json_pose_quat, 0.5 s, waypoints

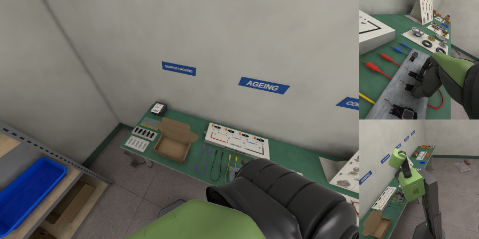R 91 -519 6, 17 -13 -98, -66 -76 -1, 15, tips 19 26 105, 17 69 108, 7 44 74, -10 40 66. Base. Camera 118 -29 857, 57 -28 -77, -44 -90 0
{"arm": {"position": [0.091, -0.519, 0.006], "rotation": [0.030, 0.931, -0.349, 0.101], "gripper": 0.015, "thumb": [0.019, 0.026, 0.105], "index": [0.017, 0.069, 0.108], "middle": [0.007, 0.044, 0.074], "ring": [-0.010, 0.040, 0.066]}, "base": [0.000, 0.000, 0.000]}

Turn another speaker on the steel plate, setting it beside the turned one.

{"arm": {"position": [0.092, -0.520, 0.005], "gripper": 0.030, "thumb": [0.006, 0.013, 0.107], "index": [0.017, 0.071, 0.108]}}
